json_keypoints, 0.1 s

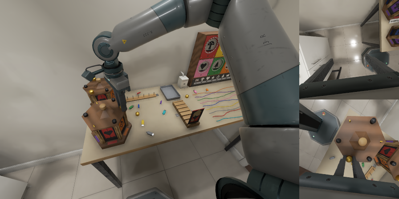R 499 6 173, 0 0 -100, 92 38 0, 24. L 458 536 295, 0 0 -100, 0 -100 0, 128. Base. Head -16 42. Camera 135 -21 527, 71 -21 -67, -27 -96 0
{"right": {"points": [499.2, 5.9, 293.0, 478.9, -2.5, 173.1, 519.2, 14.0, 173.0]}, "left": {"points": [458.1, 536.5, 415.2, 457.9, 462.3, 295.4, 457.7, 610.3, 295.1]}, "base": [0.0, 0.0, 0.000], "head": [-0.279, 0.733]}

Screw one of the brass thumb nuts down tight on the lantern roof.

{"right": {"points": [499.3, 6.1, 294.2, 489.5, 2.9, 174.3, 508.4, 9.4, 174.2]}, "left": {"points": [457.9, 536.4, 415.4, 457.9, 462.3, 295.4, 457.7, 610.3, 295.3]}}
